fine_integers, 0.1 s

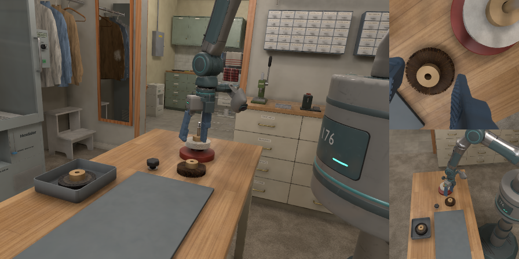R 381 -406 930, 0 -1 -100, -95 -31 0, 60. Base. Camera 486 474 1202, -9 -96 -26, -100 7 7
38110,-40558,93007,25382,-18430,31,6023,0,0,0

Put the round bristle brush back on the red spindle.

38566,-38057,90056,25778,-17872,8,6023,-4,5,2
